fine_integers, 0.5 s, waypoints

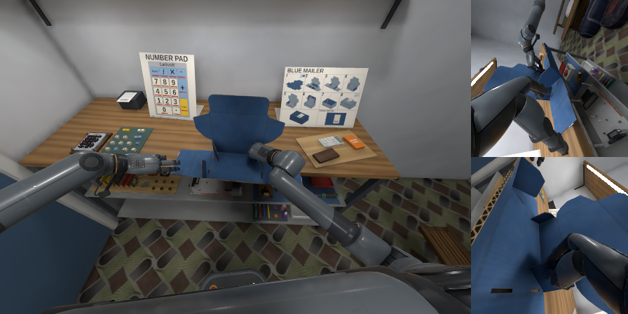R 570 -142 904, 55 -11 -83, 58 77 28, 0, tips 13 39 121, 24 52 125, 6 51 125, -14 43 56. L 522 239 943, 59 -16 -79, 9 99 -13, 96, tips 17 13 122, 29 -103 125, 6 -107 125, -13 -40 66. Base. Head -6 49. Camera 124 -7 1434, 65 -7 -76, -10 -100 0
57028,-14237,90384,9039,23875,1253,0,1258,3909,12118,2392,5219,12508,560,5134,12526,-1358,4304,5621,52176,23863,94255,527,24911,-1988,9600,1660,1292,12160,2872,-10277,12455,560,-10714,12457,-1310,-4016,6639,0,0,0,-999,8619

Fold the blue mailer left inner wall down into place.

57145,-14394,88975,9107,24071,1153,0,2029,6449,10965,2260,3528,11749,560,3502,11564,-1356,4307,5613,51094,27880,84694,1296,20576,-1649,9600,1697,1231,12184,2912,-10546,12393,560,-10642,12441,-1313,-4015,6603,-3,0,-4,-1023,8618
